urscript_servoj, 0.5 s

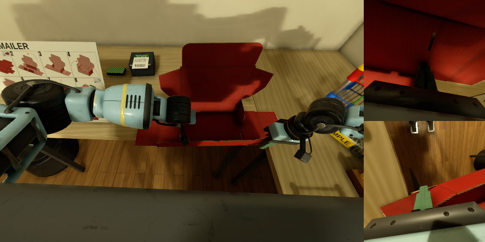R joints 119 65 -122 118 -93 50 -134, 415 -279 836, 6 28 -96, -7 96 27, 0. L joints 98 16 -100 97 -133 78 -87, 519 27 818, 44 2 -90, -5 100 0, 3. Torso joints 435. Base. Head 2 56. Camera 168 3 1334, 57 2 -82, 4 -100 0
servoj([2.0836, 1.1381, -2.1354, 2.0544, -1.6158, 0.8776, -2.3407]) # right
rq_move(255) # right
servoj([1.7161, 0.2805, -1.7540, 1.6958, -2.3298, 1.3559, -1.5240]) # left
rq_move(248) # left
set_torso([0.435])
set_base([0.000, 0.000, 0.0000])
set_head([0.0391, 0.9711])

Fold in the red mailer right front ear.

servoj([2.0996, 0.9077, -2.0787, 1.8844, -1.4647, 0.9684, -2.3107]) # right
servoj([1.6980, 0.2781, -1.7675, 1.6786, -2.3359, 1.3309, -1.5359]) # left
rq_move(245) # left
set_torso([0.436])
set_base([0.000, 0.000, -0.0001])
